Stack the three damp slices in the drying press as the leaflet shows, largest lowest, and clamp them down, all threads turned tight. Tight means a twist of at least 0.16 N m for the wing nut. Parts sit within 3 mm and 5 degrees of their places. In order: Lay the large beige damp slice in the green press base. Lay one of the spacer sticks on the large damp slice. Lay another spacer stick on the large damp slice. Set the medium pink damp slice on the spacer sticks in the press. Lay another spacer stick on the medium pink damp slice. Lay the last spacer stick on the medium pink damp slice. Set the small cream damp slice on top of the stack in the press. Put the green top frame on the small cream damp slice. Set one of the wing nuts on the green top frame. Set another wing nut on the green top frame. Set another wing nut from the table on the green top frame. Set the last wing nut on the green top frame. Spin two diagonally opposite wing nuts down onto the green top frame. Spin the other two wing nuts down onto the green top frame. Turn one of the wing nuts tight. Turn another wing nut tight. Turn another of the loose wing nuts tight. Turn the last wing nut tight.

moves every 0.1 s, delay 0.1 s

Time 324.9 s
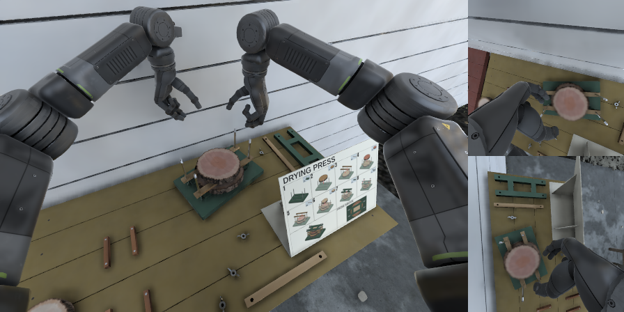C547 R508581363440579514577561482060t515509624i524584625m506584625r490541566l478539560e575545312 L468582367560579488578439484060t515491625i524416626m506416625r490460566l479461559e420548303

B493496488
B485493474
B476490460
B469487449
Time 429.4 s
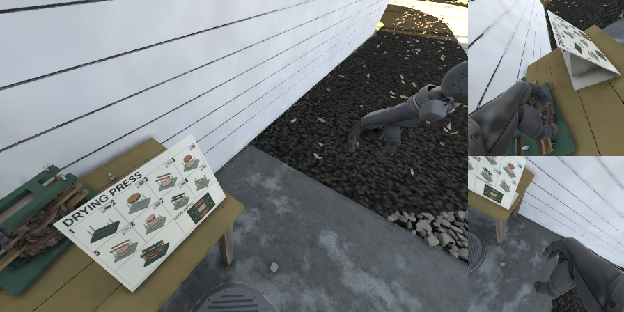C547 R592588332513598484440521577054t515512624i524581626m506581626r490540566l479539560e639553258 L365619270499600500463500407049t515485625i524422625m507421626r490460566l479461560e391593186

L527539460500492499500e559531472
L527539460499492499500e562527475
L527539461499492500500
L527540460499492500500
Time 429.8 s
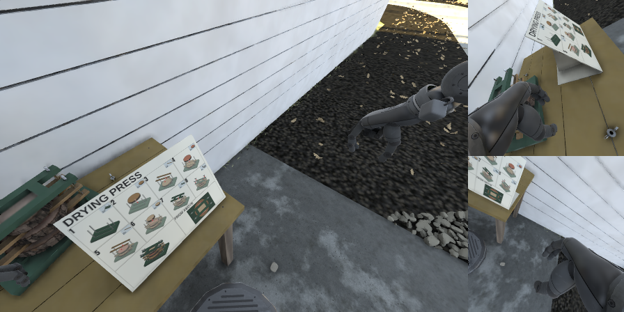C547 R592588332513598484440521577054t515512624i524581626m506581626r490540566l479539560e639553258 L375633256500600501473501404049t515485625i524422625m507421626r490460566l479461560e413603174

R500500501 L526539461500493500500
L523536465500493500500
L518532472499494500500
L513525482499495499500
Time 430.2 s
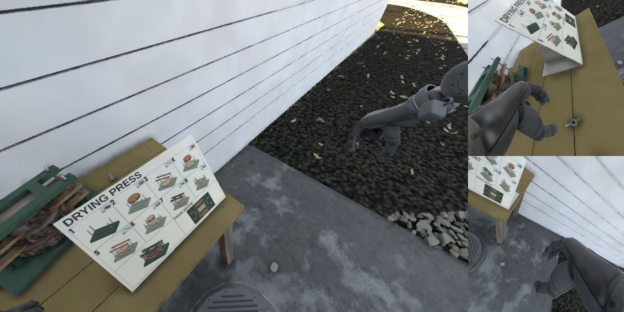C547 R592588332513598484440521577054t515512624i524581626m506581626r490540566l479539560e639553258 L387650239500600500485500401049t515485625i524422625m507421626r490460566l479461560e437606166

L507517489
L502509495500499500500
hold
L499500501
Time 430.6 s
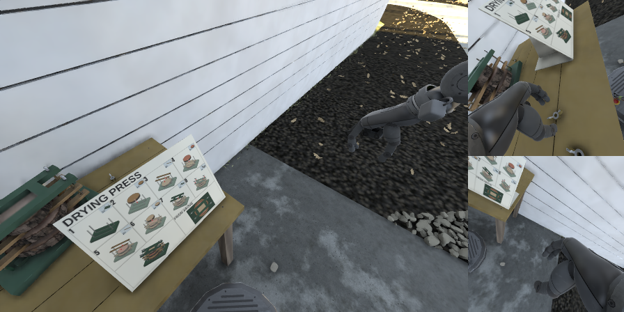C547 R592588332513598484440521577054t515512624i524581626m506581626r490540566l479539560e639553258 L391658233500600500489500401049t515485625i524422625m507421626r490460566l479461560e446606165

hold
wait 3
L498500502
hold
hold
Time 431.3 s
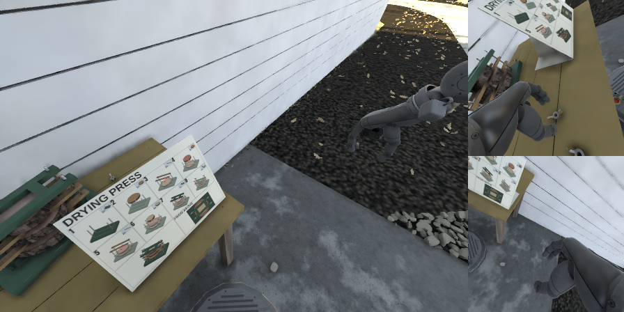C547 R592588332513598484440521577054t515512624i524581626m506581626r490540566l479539560e639553258 L390658233500600500489500401049t515485625i524422625m507421626r490460566l479461560e446606165

hold
L500508500t500495500i500503500m500504500
L500515500t500493500i500505500m500506500
L500519501
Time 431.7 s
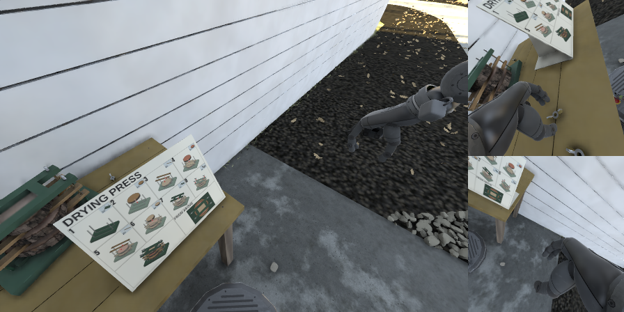C547 R592588332513598484440521577054t515512624i524581626m506581626r490540566l479539560e639553258 L390660233500600500489500401045t515483625i524423625m507423626r490460566l479461560e446606165

L499517501t500495500i500505500m500506500
L499514501t500496500i500505500m500506500
L499510501t500496500m500506500
L499507501t500495500i500505500m500506500
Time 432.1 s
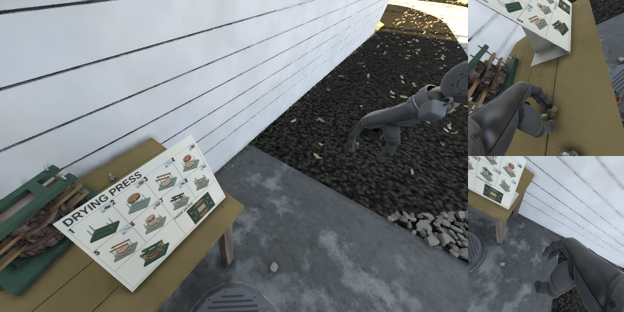C547 R592588332513598484440521577054t515512624i524581626m506581626r490540566l479539560e639553258 L390667233500600500489500401031t515477625i524429625m507431626r490460566l479461560e447608167

L500505501t500495500i500505500m500506500
Lt500495500i500505500m500506500
Lt500495500i500505500m500506499
L499501501t500495499i500505500m500506499
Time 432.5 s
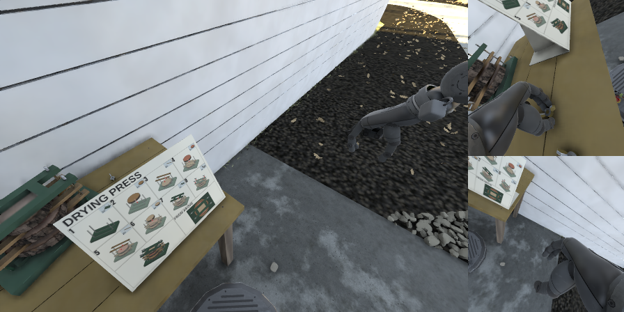C547 R592588332513598484440521577054t515512624i524581626m506581626r490540566l479539560e639553258 L390668233500600500489500401020t515472625i524435625m507438626r490460566l479461560e447609168

Lt500494500i500505500m500506500
Lt500494500i500505500m500505500
Lt500499500i500505500m499499500
L499501501t500500499i500505500
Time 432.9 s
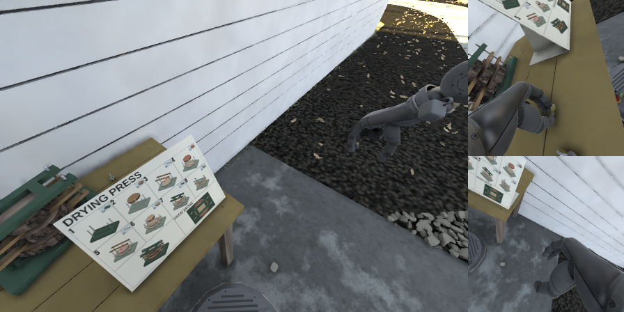C547 R592588332513598484440521577054t515512624i524581626m506581626r490540566l479539560e639553258 L390668233500600500489500401012t515469625i524441626m507443626r490460566l479461560e447609168

Lt500493498i500501499m500504498
Lt501487497i499503498m500507498r500499498l500500499
Lt502482495i499505497m500509497r500500497l500500497
Lt502482495i498507498r500500497l501500497
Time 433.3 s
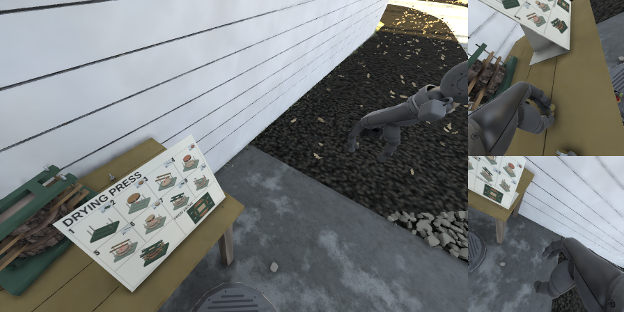C547 R592588332513598484440521577054t515512624i524581626m506581626r490540566l479539560e639553258 L390668233500600500489500401010t515468625i524442625m507444625r490460565l479461559e447609167

L499497502r500500497
L498489503500499500500i498507498m499508496r500500497l501499497
L493478506500497500500r500500497
L486466510500494500500e488498499
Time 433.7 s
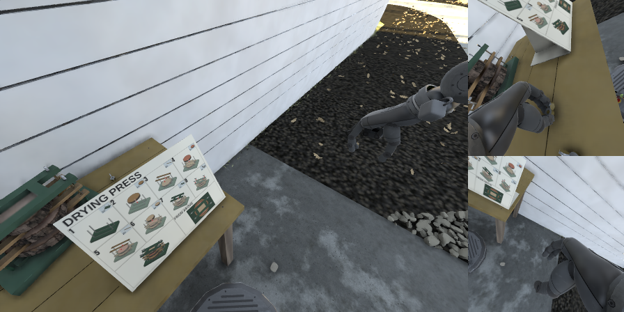C547 R592588332513598484440521577054t515512624i524581626m506581626r490540566l479539560e639553258 L390666234500600500490500400009t516466625i524441626m506444626r490460561l479460555e447608167

L477458517500491500500t500485495i499509497r500500497l500500498e478499502
L470453524500488499500e469501506
L464451528500486499500
L461452530500484500500i498508497r499499498l500499498
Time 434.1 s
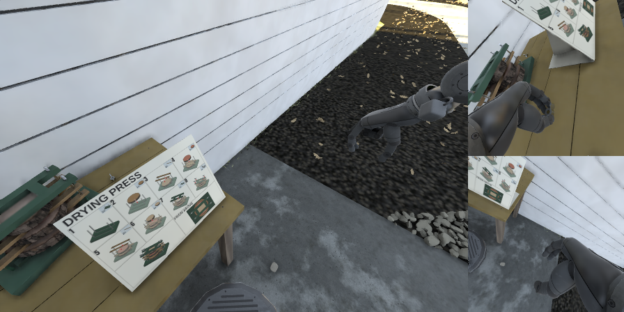C547 R592588332513598484440521577054t515512624i524581626m506581626r490540566l479539560e639553258 L381649241500600500503500400008t516466625i524442626m506444625r491460558l479460553e438608168

L461452531500483500500
L461452531500483500500
L462453531500484500500r500498499l500499499
L461454531500484500500
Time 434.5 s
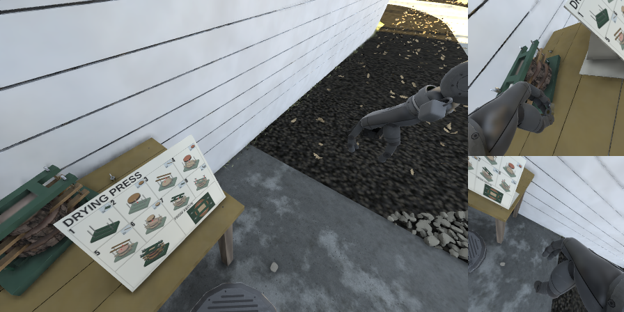C547 R592588332513598484440521577054t515512624i524581626m506581626r490540566l479539560e639553258 L367632251500600500523500403008t516466625i524442625m506444625r490459557l479459551e420607173

L460461532500484500500
L457471534500483500500
L457485534500484501500
L458497534500485501500
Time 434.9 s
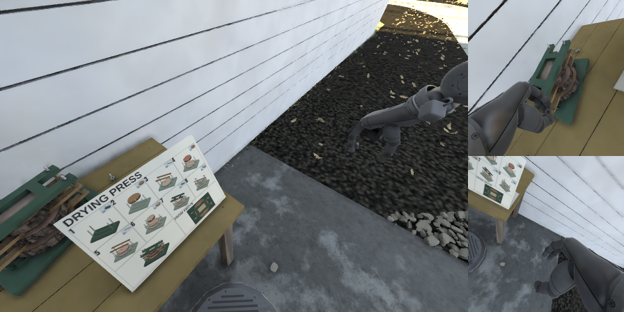C547 R592588332513598484440521577054t515512624i524581626m506581626r490540566l479539560e639553258 L349616264501600500547499412008t516466625i524442625m506444625r490458556l478458551e400602184

L464504528500488501500
L474506521500492500500
L485505512500495500500
L494502506
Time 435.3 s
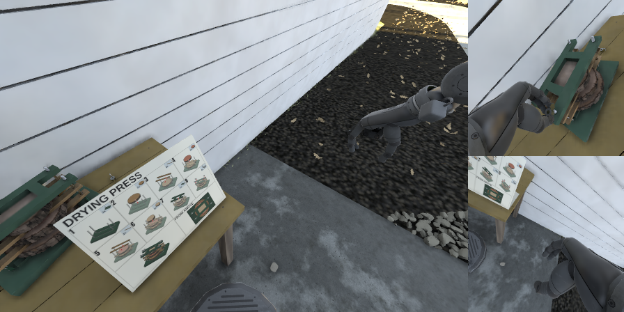C547 R592588332513598484440521577054t515512624i524581626m506581626r490540566l479539560e639553257 L336617274501600500559499419008t516466625i524442625m506444625r490458556l478458551e389598194

hold
hold
L501500500500500501500
hold
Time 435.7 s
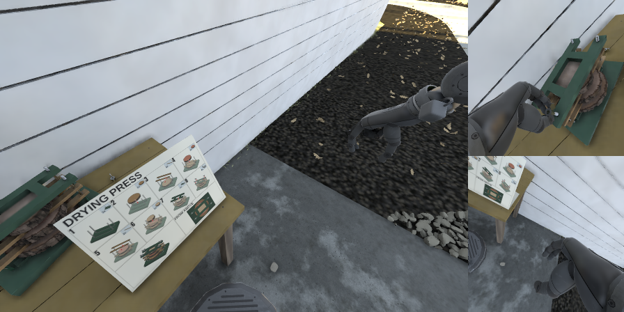C547 R592588332513598484440521577054t515512624i524581626m506581626r490540566l479539560e639553258 L335618275501600500560499420008t516466625i524442625m506444625r490458556l478458551e388598196

Lt499485495
hold
hold
L501499501
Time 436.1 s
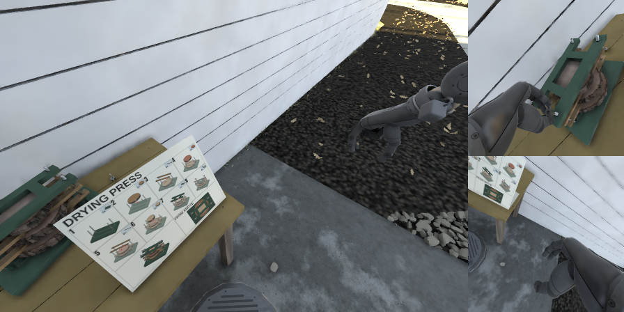C547 R592588332513598484440521577054t515512624i524581626m506581626r490540566l479539560e639553257 L335618275500600500560500420008t515466625i524442625m506444625r490458556l478458551e389598195

hold
L501499501
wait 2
L502501502
L503503503
L502505502
L501504501
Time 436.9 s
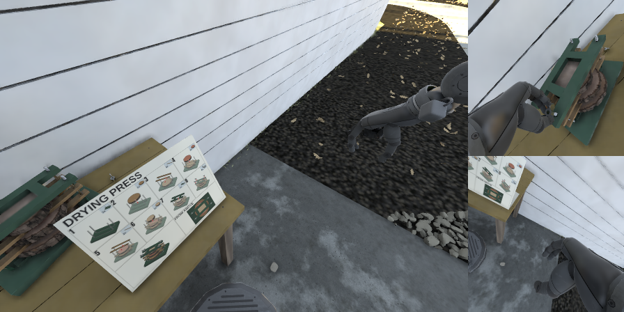C547 R592588332513598484440521577054t515512624i524581626m506581626r490540566l479539560e639553258 L336618275500600500560500420008t515466625i524442625m506444625r490458556l478458551e389598195

L500504501
L500504501
L500504501
L501504501
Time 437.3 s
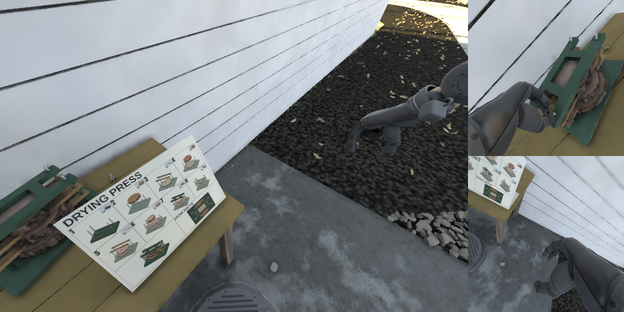C547 R592588332513598484440521577054t515512624i524581626m506581626r490540566l479539560e639553258 L335620275500600500560500420008t515467625i524442625m506444625r490458556l478458551e389599195

hold
hold
L500502500
L500500501
L499500502
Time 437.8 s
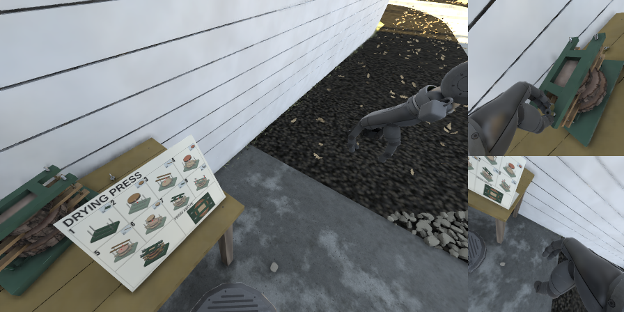C547 R592588332513598484440521577054t515512624i524581626m506581626r490540566l479539560e639553258 L335620275500600500560500420008t514467625i524443625m506444625r490458556l478458551e389599195

L498500503
L498500501
L499499499
L500499498
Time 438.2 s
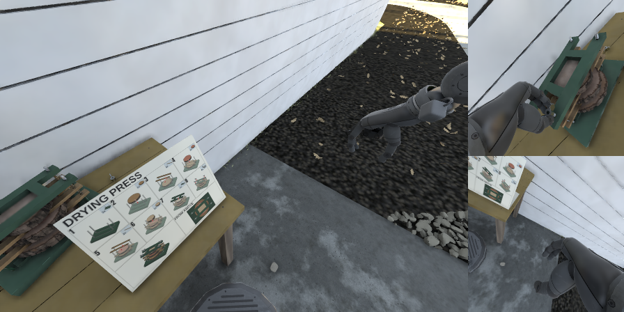C547 R592588332513598484440521577054t515512624i524581626m506581626r490540566l479539560e639553257 L335621276500600500560500420008t514467625i524443625m506444625r490458556l478458551e389599196

L500499498t501485495m500509496
L501499498
L502499497
L504499498
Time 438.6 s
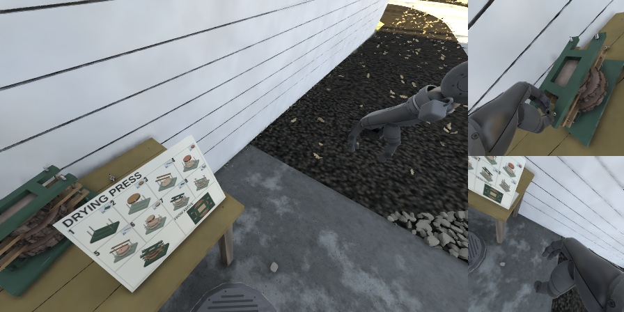C547 R592588332513598484440521577054t515512624i524581626m506581626r490540566l479539560e639553257 L335620275500600500560500420009t515466625i524442625m507444625r490458556l478458551e389599195

L505499499
L505500501
L505500502
L504499502
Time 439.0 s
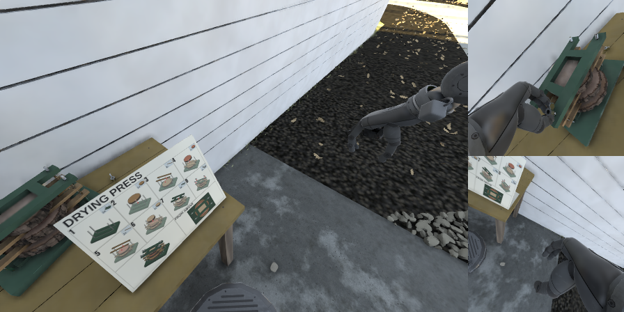C547 R592588332513598484440521577054t515512624i524581626m506581626r490540566l479539560e640553257 L336620275500600500560500420009t516466624i524441625m507443626r490458556l478458551e390599195

L504499503
L502499503
L501499503
L500499502t500486496m499511495
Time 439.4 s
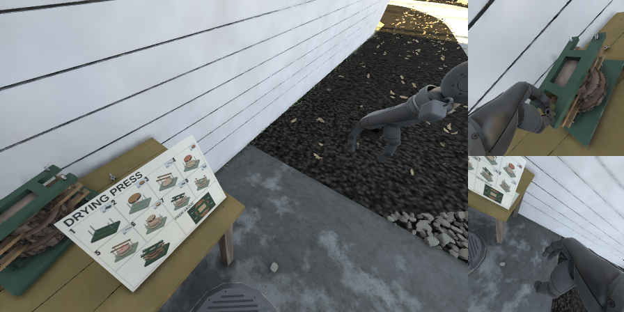C547 R592588332513598484440521577054t515512624i524581626m506581626r490540566l479539560e640553258 L336620276500600500560500420009t515466624i524442625m507443626r490458556l478458551e390599195

L499499502
L500500500
L502500499
L502502499
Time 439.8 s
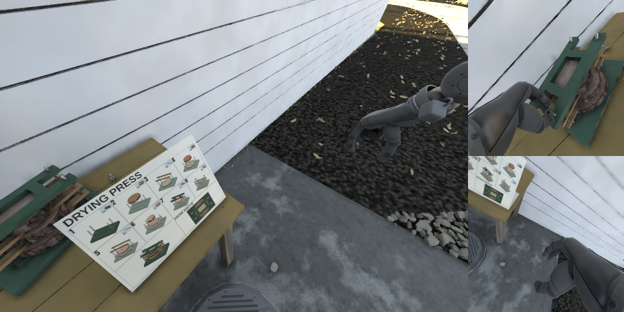C547 R592588332513598484440521577054t515512624i524581626m506581626r490540566l479539560e639553258 L335620276500600500560500420009t515468625i524443625m507445625r490458556l478458551e389599196

L502503500
hold
L502501500
hold
